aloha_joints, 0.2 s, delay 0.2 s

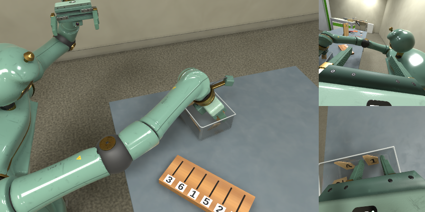R joints 131 -4 -92 35 -118 80 4, 843 1 35, 54 15 -83, 26 -97 0, 47. L joints 89 63 -3 122 -56 76 -38, 429 194 288, 4 -100 -7, -100 -4 -3, 110. Torso joints 29. Camera 526 -594 716, 13 69 -71, 98 -19 0
[1.550, 1.104, -0.051, 2.122, -0.975, 1.318, -0.670, 1.00, 2.282, -0.072, -1.600, 0.617, -2.062, 1.392, 0.071, 0.43, 0.029]

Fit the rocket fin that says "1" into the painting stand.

[1.550, 1.104, -0.051, 2.122, -0.975, 1.318, -0.670, 1.00, 2.281, -0.071, -1.601, 0.619, -2.065, 1.386, 0.074, 0.22, 0.029]
